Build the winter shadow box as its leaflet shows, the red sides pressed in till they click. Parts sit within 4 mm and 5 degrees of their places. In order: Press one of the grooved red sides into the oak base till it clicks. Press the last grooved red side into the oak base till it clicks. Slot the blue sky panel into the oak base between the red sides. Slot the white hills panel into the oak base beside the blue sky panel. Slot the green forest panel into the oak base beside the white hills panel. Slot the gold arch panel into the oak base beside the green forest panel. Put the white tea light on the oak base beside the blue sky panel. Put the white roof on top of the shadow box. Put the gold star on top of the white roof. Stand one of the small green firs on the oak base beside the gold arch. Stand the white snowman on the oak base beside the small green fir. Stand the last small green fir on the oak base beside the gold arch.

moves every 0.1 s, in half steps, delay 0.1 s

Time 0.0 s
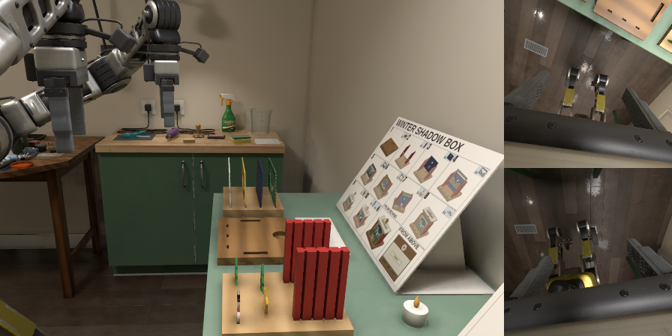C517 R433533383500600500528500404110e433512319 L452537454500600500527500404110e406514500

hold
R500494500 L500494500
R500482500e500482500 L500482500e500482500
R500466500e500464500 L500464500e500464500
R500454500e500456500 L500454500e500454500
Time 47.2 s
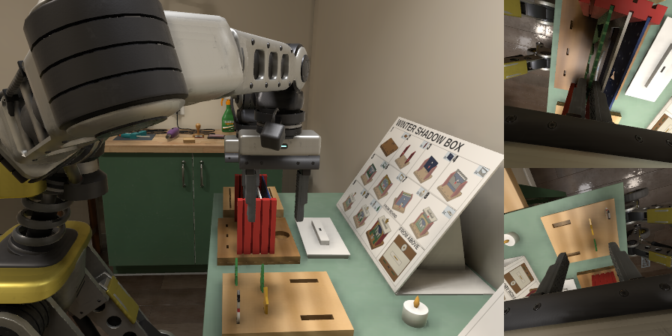C517 R508560377500600500400500493060e475503314 L499574438500600500600500507008e475496502

hold
L500482500
L499464503
L500458522e478478522
L498464547e469482540
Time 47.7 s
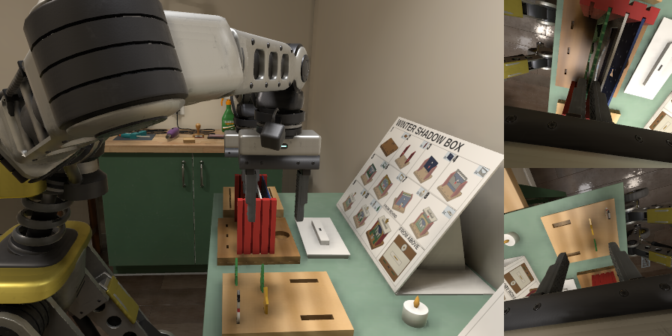C517 R508560377500600500400500493060e475503314 L499569439500600500600500507008e473493504

L497476574e462494562
L494490593500502500518e456506578
L494496600e450512579
L494500600e446518574
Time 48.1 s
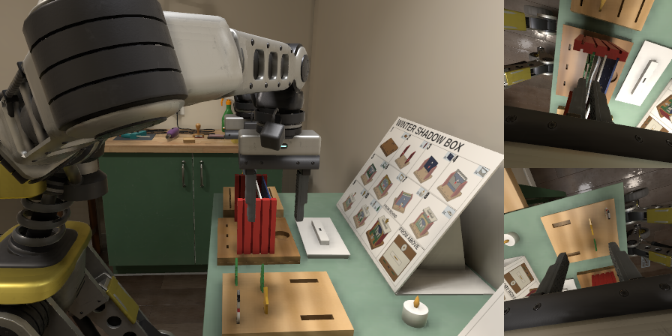C517 R508559377500600500400500493060e475504314 L498565456500600499600500507026e463494520

L494502600e444522571
L494504600e442524565
L494506600e441528559
L496510594e444530549
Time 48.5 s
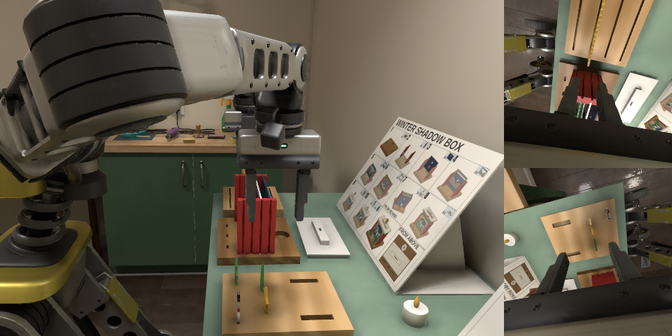C517 R508559377500600500400500493060e475503313 L496566478500600499600500506026e449500535

L497516572
L498520544
L499514520
hold
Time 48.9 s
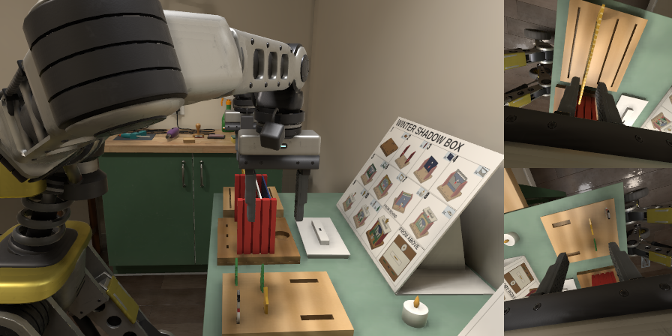C517 R508560377500600500400500493060e475503313 L495569492500600499600500507026e443504541

L500500500
hold
L500502500
L500516500
L500530500
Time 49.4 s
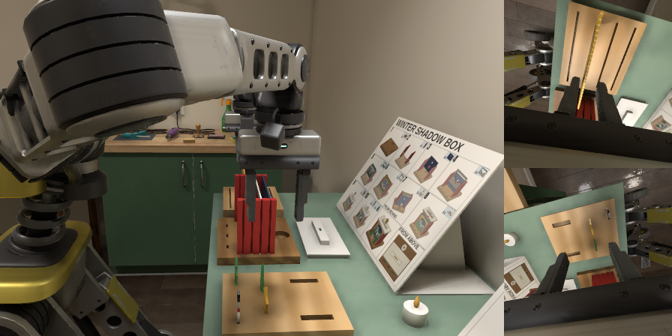C517 R508560377500600500400500493060e475503314 L495571492500600500600500507026e443505541

L500536500
L499532498
L499520498
hold
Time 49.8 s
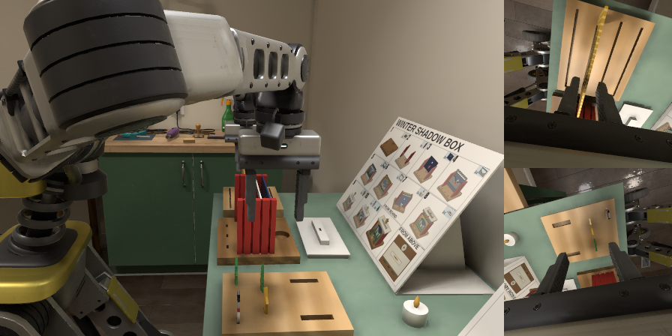C517 R508560377500600500400500493060e475503314 L495577492500600500600500506026e444507541

hold
L500500500500500500474
hold
hold
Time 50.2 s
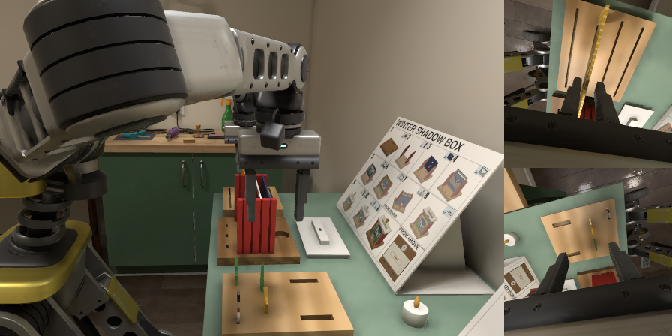C517 R508560377500600500400500493060e475503314 L495577492500600500600500506002e444507541

hold
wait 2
L500480500
L500458500
L500440500e489476495
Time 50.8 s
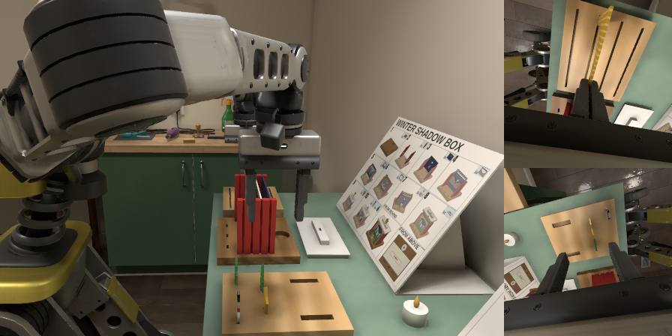C517 R508560377500600500400500493060e475503314 L495574492500600500600500507002e443506541

L500426500e490470492
L499410496e492468491
L499400488e497464485
L500404471e507456474
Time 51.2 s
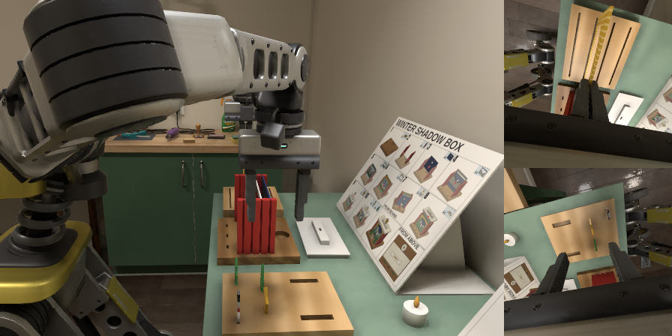C517 R508559377500600500400500493060e475503314 L495557491501600500600499507002e441499539

L498412451
L497432427
L498454410
L497476398e543456438
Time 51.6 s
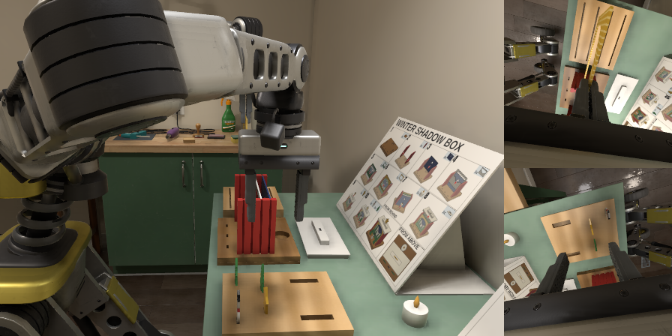C517 R508560377500600500400500493060e475503314 L495539479500600500600500506002e447489529

L498490393e544460432
L498496393e543468428
L497500394e541474425
L496504397e538480424
